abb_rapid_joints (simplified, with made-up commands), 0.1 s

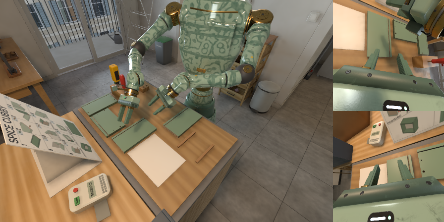R joints 59 29 -63 71 41 -54 -95, 698 -215 144, 76 6 -65, -22 -92 -34, 50. L joints 65 6 -81 73 58 -48 -120, 559 -127 142, 45 -58 -68, -52 -79 33, 50. Torso joints 386. Base. Camera 1086 209 704, -66 -32 -68, -44 90 -1
T_ROB_R: MoveAbsJ [59.4,29.2,-63.1,70.5,40.8,-53.5,-94.9], v10, fine, tool0;
T_ROB_R: g_MoveTo 50.4;
T_ROB_L: MoveAbsJ [65.1,5.7,-80.6,73.1,57.7,-48.4,-119.9], v10, fine, tool0;
T_ROB_L: g_MoveTo 49.9;
Set_torso [385.9];
Set_base [0.0,0.0,0.0];

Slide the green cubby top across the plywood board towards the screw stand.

T_ROB_R: MoveAbsJ [60.1,29.8,-64.0,71.3,40.9,-53.6,-93.9], v100, fine, tool0;
T_ROB_L: MoveAbsJ [67.5,6.2,-83.7,73.8,57.9,-47.0,-117.4], v150, fine, tool0;
Set_torso [372.4];
Set_base [-0.1,-0.2,0.0];
